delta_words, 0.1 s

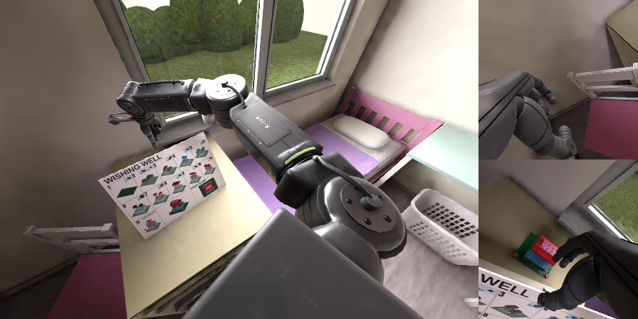R -331 415 472, 11 97 -23, -43 26 86, 46, tips 13 10 105, 20 68 105, 5 68 106, -8 34 55, -18 33 50. L -612 378 -46, 0 100 0, 71 0 -70, 22, tips 14 -16 90, 13 -63 92, 5 -37 63, -8 -34 55, -18 -33 50. Base. Head -45 48. Camera 1534, 0 74 67, 100 0 0

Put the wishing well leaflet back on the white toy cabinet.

R right 2 up 1 near 1 open 1t500500500i500501500m500500500r500500500l500500500 L right 0 tipaway 0 open 1t501500500i500500500m500500499r500500500l499500499 B500500500 E500500
